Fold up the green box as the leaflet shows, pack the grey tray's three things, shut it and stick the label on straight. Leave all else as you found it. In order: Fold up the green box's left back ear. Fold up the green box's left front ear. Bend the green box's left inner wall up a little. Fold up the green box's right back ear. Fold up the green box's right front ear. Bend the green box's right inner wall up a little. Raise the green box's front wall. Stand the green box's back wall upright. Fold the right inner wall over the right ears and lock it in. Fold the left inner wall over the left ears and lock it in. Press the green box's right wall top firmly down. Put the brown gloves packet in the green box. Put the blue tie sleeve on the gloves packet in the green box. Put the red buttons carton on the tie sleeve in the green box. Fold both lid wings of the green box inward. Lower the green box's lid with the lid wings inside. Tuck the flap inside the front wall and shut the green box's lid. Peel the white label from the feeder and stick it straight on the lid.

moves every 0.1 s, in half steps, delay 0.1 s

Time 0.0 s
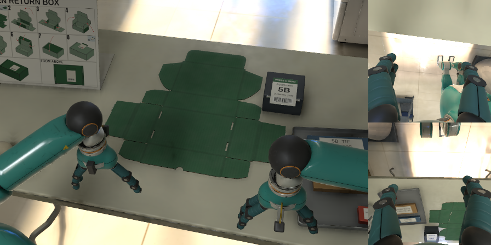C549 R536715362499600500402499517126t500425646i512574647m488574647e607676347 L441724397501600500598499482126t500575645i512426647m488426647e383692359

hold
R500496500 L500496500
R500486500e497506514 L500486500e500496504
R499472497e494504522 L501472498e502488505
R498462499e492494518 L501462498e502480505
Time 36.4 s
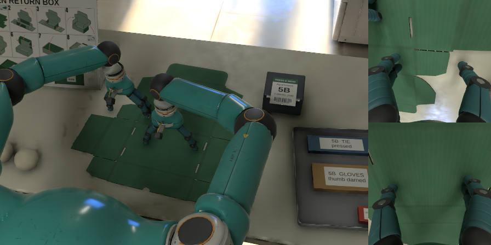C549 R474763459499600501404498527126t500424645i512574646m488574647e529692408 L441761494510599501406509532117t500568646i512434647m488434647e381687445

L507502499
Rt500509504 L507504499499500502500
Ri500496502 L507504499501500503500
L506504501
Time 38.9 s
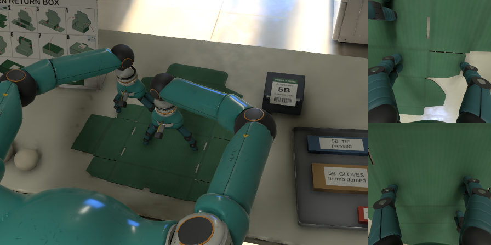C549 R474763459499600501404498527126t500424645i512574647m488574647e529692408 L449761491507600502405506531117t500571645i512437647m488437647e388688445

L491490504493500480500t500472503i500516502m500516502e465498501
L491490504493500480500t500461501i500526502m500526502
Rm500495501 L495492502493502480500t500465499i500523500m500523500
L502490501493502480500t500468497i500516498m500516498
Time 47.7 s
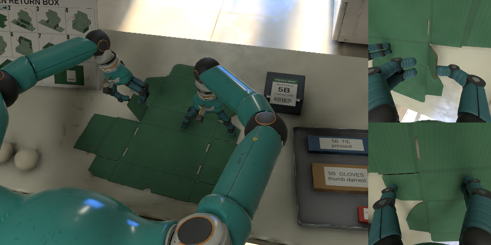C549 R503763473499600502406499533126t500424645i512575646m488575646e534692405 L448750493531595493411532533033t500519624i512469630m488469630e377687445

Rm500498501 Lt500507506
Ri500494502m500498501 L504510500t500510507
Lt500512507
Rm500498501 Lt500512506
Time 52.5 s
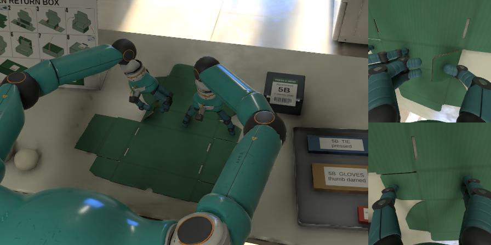C549 R503763474499600502406499534126t500426646i512574646m488574647e534692406 L467755486533594493412533532038t500534631i512479631m488479631e389690445

Ri500503499 L513534498497500494500t500495498i500502499m500502499
Rt500500501m500501500 L512532500498500495500t500494498i500502499m500502499e508516498
L510524499e505508498
Rt500501500 Lt500494499i500505499m500505499
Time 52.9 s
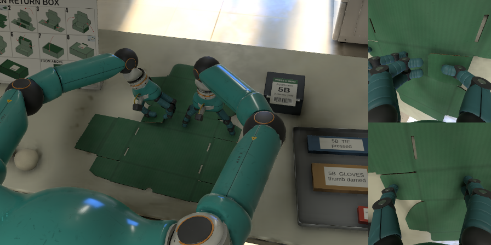C549 R503763475499600502406499534126t500426646i512575646m488574646e534692406 L469762486537592492413538532031t500529628i512481630m488481630e390694444

L499502502t500494499i500502499m500502499
L496490503499500502500t500494501i500496501m500496501
Rt500500501i500501500 L492474507502500505500t500503502i500488502m500488502
L485456510504500509500t500506503
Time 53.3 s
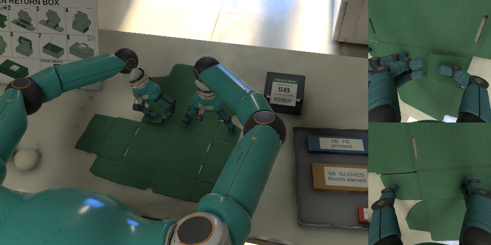C549 R503763474499600502406499534126t500426645i512575646m488574646e534692406 L469760486536593492413537532024t500523628i512482630m488482630e390694444

Rt500501501 L474448513503500511500t500508503i500491501m500491501
Ri500501500 L466444515504500514500t500507501i500494500m500494500
L459444516504500514500t500504499
L452442521503498511500e476456502
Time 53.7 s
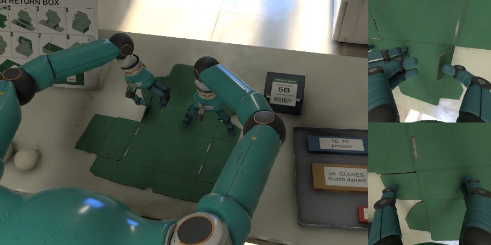C549 R503763474499600502406499534126t500426646i512575646m488574646e534692406 L462748488528596496410528533044t500531631i512471631m488471631e388686445

L462456518501500507500t500500499e482464499
Ri500500499 L483482509i500499500m500499500
Rt500501500i500499500 L498498503499500502500
Rt500501500m500501501
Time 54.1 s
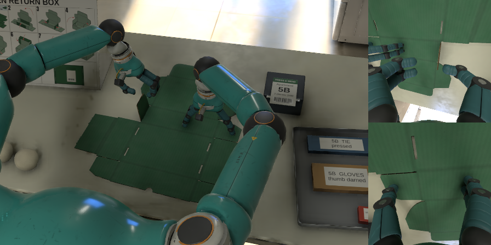C549 R503763475499600502406499534126t500425646i512575646m488574646e534692406 L455740490524597497409524533046t500532630i512469631m488469631e384679445

Rt500501500
hold
R501512489 L486504483
R497488480t500501501 L458506444498500499500
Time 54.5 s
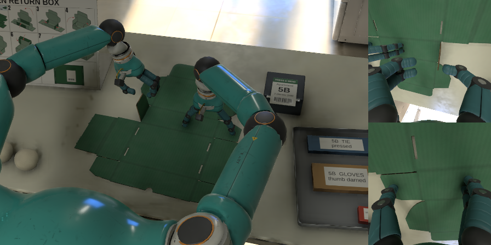C549 R503763474499600502406498534126t500426645i512575646m488575647e534692406 L455740490524597497409523533046t500532630i512469631m488469631e384679445

R488470461i500498501m500499499 L433506414496500500500
R472470427500500500500 L423502397e389478477
R464486397498500499500t500499500 L421504391496500500500
R464498388i500501500 L419506390
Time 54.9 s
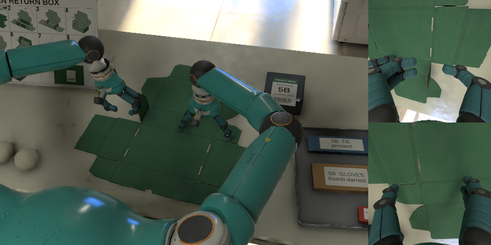C549 R498758459499600502406499533126t500426646i512574647m488573647e545688400 L438742468524597495409524532046t500532630i512469631m488469631e357675440

R463502390497498501500i500501500e539490471 L423510397493500501500
R461500391 L434518413
R462500392 L449534432e450498470
R464504397i500499500 L466558458496500500500e470512483
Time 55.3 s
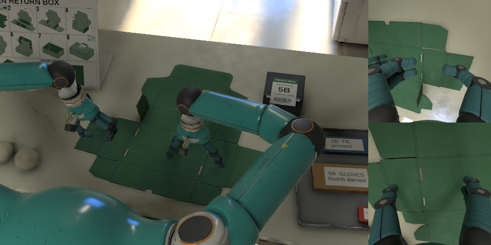C549 R491758438499600502405499532126t500425646i512575647m488574646e552687395 L425745450524597493408525532046t500532630i512469631m488469631e343674433

R470516414496500500500 L481576480e490526497
R484532452 L492576493
R493540484 L498564499
R498542495 L500550500
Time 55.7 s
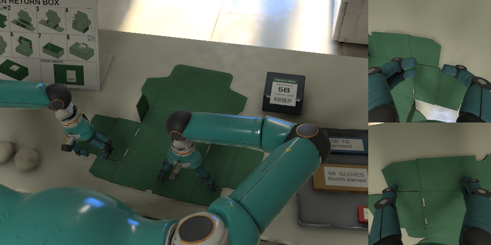C549 R486762423500600500405500533126t500425646i512574647m488574646e554689392 L422760446524597492408525531046t500532630i512469631m488469631e339678431

R501534498 L500530500
R501536498 L500516500
L501506503
Rt500503501
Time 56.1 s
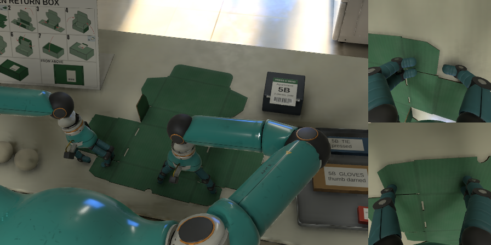C549 R486763423498600501405498533126t500423645i512573647m488573646e554691392 L422765445524597492408525531046t500532629i512469631m488469631e341682432

Ri500501500m500501500
Rt500504501 L503504502
Rm500502500 L511504497
Rt500505502 L519504495t500501501
L523504492
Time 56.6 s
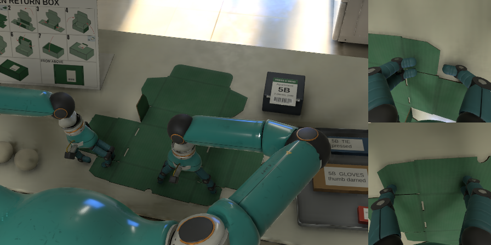C549 R486763423498600501405498533126t500423644i512574647m488573647e554691392 L422765445523597492408525531046t500532629i512469631m488469631e341682432

Rt500506503 L523502492
L524504490498502499500
Rt500507503i500501500 L524504490t500496501
L520506493
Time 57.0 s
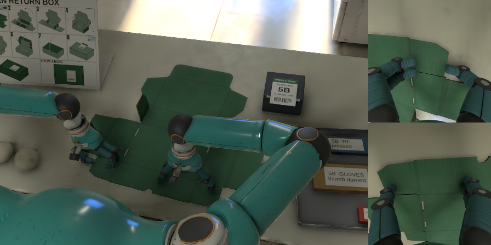C549 R486763423498600502405498533126t500423644i512573647m488573647e554691392 L426765444522597492408523532053t500539630i512469631m488469631e345683435

Rt500508504 L516506493t500490500
Rm500502500 L515506494496500491500t500487500
Rt500508504 L515504494495500488500t500486499
Rt500509504 L515502494495502488500t500484499
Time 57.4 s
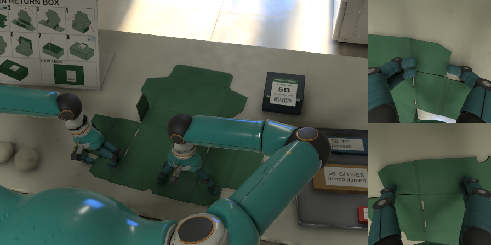C549 R486763423498600501405498533126t500423645i512574647m488574647e554691392 L426764443523597492408525531054t500540630i512469631m488469631e344683434

Rm500502499 L515502494494502490500t500483498
Rt500509503i500502500 L515502494494500490500t500481497
L516500493496500491500t500481496
Rt500509503m500502499 L517498494496502491500t500480495
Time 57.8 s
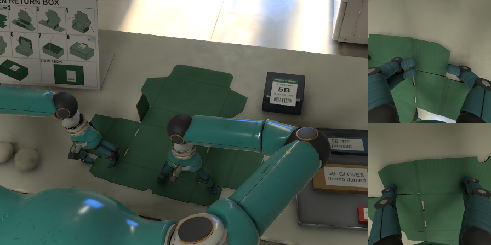C549 R486763423499600502405498533126t500424645i512574647m488574647e554691392 L426764444527596491409528531053t500539631i512469631m488469631e342683433

L518496492496502491500t500479495
Rt500510503i500501499 L518494492
L520488493t500479494
Rt500510504 L523478492
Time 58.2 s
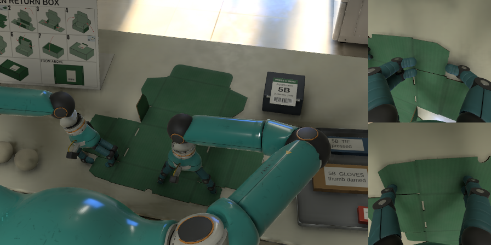C549 R486763423498600501405498532126t500423645i512574647m488574647e555691392 L425763444529595490410531531052t500538632i512469631m488469631e340683432

Rt500511504 L525470491
L529468489
L532470488
Rt500512504i500500501 L535474487e514490508
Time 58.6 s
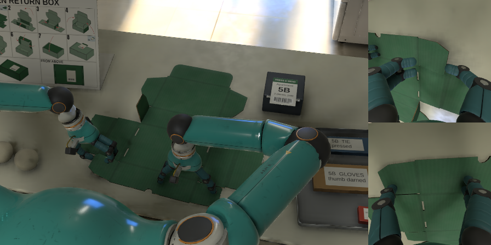C549 R486763423499600501405498532126t500423645i512575646m488575646e554691392 L426758443529595490410531531051t500537631i512469631m488469631e340680432

Rt500512505i500500501m500501500 L537480487e517490510
Ri500499500 L537488487t500490500
Ri500499500 L525494491t500499504
Rm500499500 L514500496t500505506
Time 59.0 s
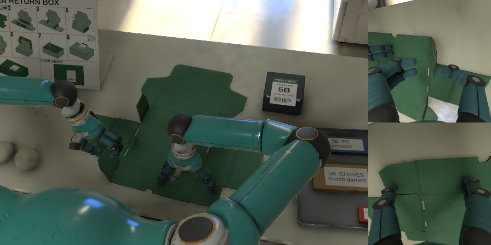C549 R486763423499600501405499532126t500424645i512575646m488575646e554690392 L432751441531595490411532531031t500517623i512469631m488469631e343677433

Rt500512504i500498501m500499500 L505502498t500509507
Lt500512508
L503508499498500499500t500513508
Ri500497501 L503510499t500512507
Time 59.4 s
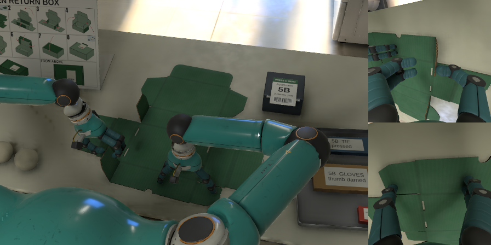C549 R486763423499600501405499532126t500424645i512575646m488575646e554690392 L433749441531594490411533531035t500521625i512469631m488469631e344677434

Rm500498501 Lt500511506
Lt500510505
Ri500497502
Lt500506504
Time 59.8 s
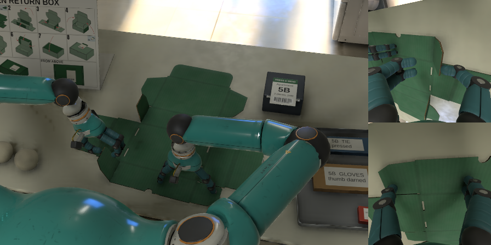C549 R486763423499600501405499532126t500424645i512575646m488575646e554690392 L433749441531595490411532531044t500530627i512469631m488469631e344677434

Rt500513504i500496502m500498501
Lt500502504
Rt500514505
Rm500497502 Lt500500504
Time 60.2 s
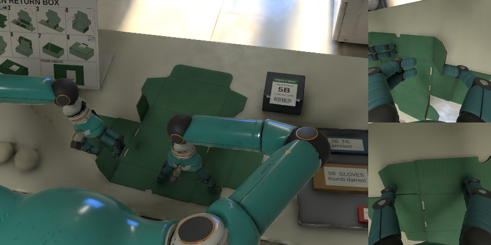C549 R486763423499600501405499532126t500424645i512575646m488575646e554690392 L433749441531595490411532531048t500534628i512469631m488469631e344677434

Ri500496502 L497516501498500499500t500499504
L480526507499500502500t500498504
L468538512501500507500t500498504
Rt500515505i500495502 L463548513502500513500t500497503
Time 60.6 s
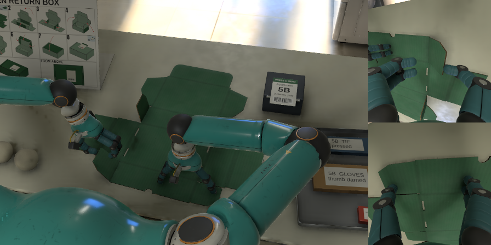C549 R486763423499600501405499532126t500424645i512575646m488575647e554690392 L429752442528595491410530531048t500534630i512469631m488469631e342677433

L471550511503500511500t500496501
L481550510502500505500t500498499
Rm500496501 L492540507t500500498
Rt500515505 L501524503t500501498
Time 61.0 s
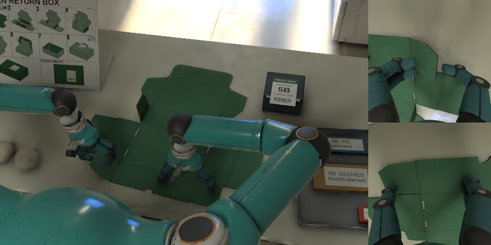C549 R486763423499600501405499532126t500424645i512575646m488575647e554690392 L423762444522597492408523532045t500531632i512469631m488469631e342681433

Ri500494502 L514510499
Rt500516505 L527504492
L530498492e526496515
L522492494e517492510
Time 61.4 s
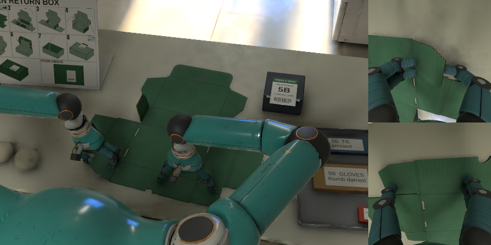C549 R486763423499600501405499532126t500424645i512575646m488575646e554690392 L427764443522597493408523532046t500532630i512469631m488469631e344683434

L518482496
Ri500493503m500495502 L518470496
L524464495
Rt500517505 L532464493
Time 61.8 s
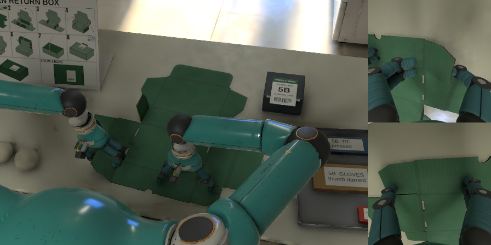C549 R486763423499600501405499532126t500424645i512575646m488575646e554690392 L431759441522597493408523532046t500532630i512469631m488469631e347681436

L540470490
Ri500492503 L544480488t500500499
Rm500494503 L549490486499500497500t500501500i500501500m500501500
Rt500517506i500492504 L549500486497500494500t500495499i500505499m500505499
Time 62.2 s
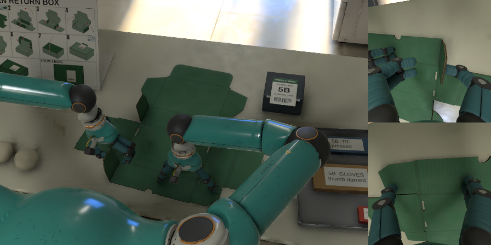C549 R486763423499600501405499532126t500424645i512575646m488575646e554690392 L440753438522597493408524532047t500533630i512469631m488469631e353679439

L544514488495500488500t500490497i500509497m500509497
Ri500491504 L535528490494500485500t500485495i500512496m500512496e511522504
L527534492494500485500t500491497i500506497m500506497
Rt500518506 L521532496495500488500t500495499i500505500m500505500
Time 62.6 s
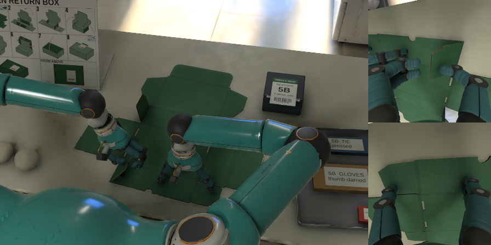C549 R486763423499600501405498532126t500424645i512575647m488574647e554690392 L449756435531595489411532531027t500523627i512478628m488478628e359683441

Rm500494502 L517532498496500491500t500497500i500504500m500504500
Rt500518505 L514530499t500497500i500504500m500504500
Ri500491502 L508522498499500497500t500495499i500506499m500506499
L504512500t500494498i500506499m500506499
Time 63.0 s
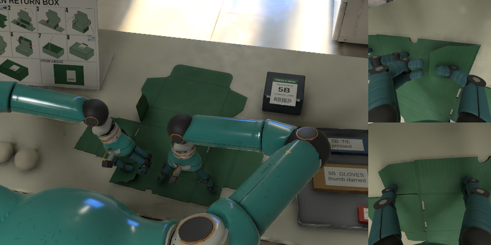C549 R486763423499600501405498532126t500424645i512575647m488574647e554690392 L453762434536593488413538530019t500519626i512483628m488483628e360688441

L499500502499500502500t500496499i500504500m500504500
Ri500491503 L495488504t500501502i500499502m500499502
L491472508502500505500t500512505i500488503m500488503
Rt500519506 L482456511504500509500t500514504i500485503m500485503
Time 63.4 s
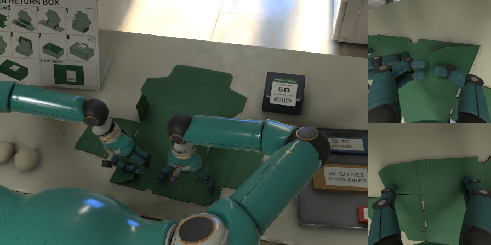C549 R486763423499600501405499532126t500424645i512574646m488574646e554690392 L452761434535593488412537530012t500515626i512486628m488486628e360688441

L474446513505500512500t500511503i500490502m500490502
Ri500491504m500493503 L466446515504500514500t500511502i500490501m500490501
L460444519504500514500t500507501e480450491
L452442521503500511500t500504501
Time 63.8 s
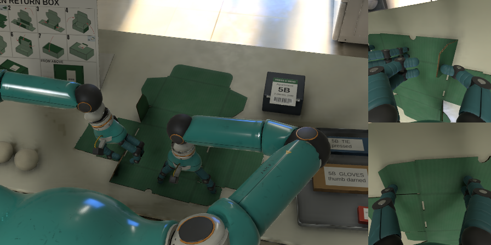C549 R486763423499600501405499532126t500424645i512575646m488574646e554690392 L445748436526596491409528531041t500530630i512472631m488472631e357680440

Ri500490504 L461456517501500507500t500501500i500498500m500498500
L483482509t500500499
L497500505
hold
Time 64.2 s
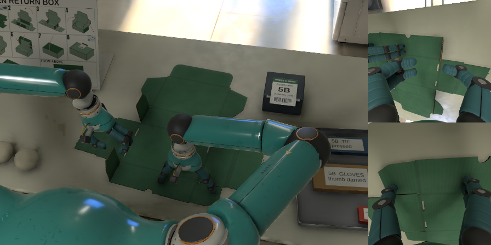C549 R486763423499600501405498532126t500424645i512574647m488574647e554690392 L439741438523597492408524532046t500533630i512469631m488469631e352673438

Ri500490503
Rm500493502
R501530498 L496502507500494500500
R499506502 L474502522500462500500
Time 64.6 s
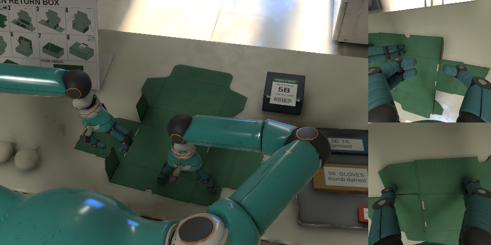C549 R486763423499600501405498532126t500424645i512574646m488574647e554690392 L439741439523597492408524531046t500533630i512469631m488469631e352673438

R496480511t500519506 L448504540500428500500
R483472539 L437502547500414500500
R472478562t500498500i500502500m500502500 L436502544500412500500e449482469
R468490578t500486496i500507498m500505499 L436504544500410500500e458482469
